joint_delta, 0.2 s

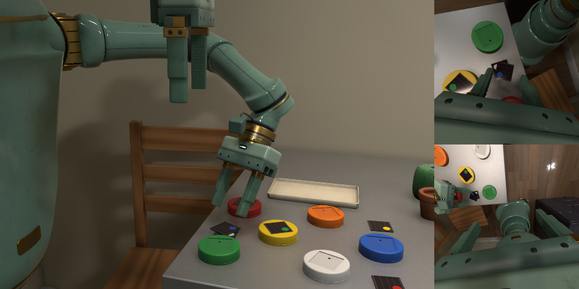R joints 129 14 -91 99 -98 111 -130, 412 -1 287, 0 0 -100, 0 -100 0, 110. L joints 104 48 -113 100 141 -76 114, 444 179 45, -30 -39 -87, -80 60 0, 54. Torso joints 253. Camera 528 -531 357, -14 95 -27, 99 15 0

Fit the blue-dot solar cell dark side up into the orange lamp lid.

L495496500496496505498500
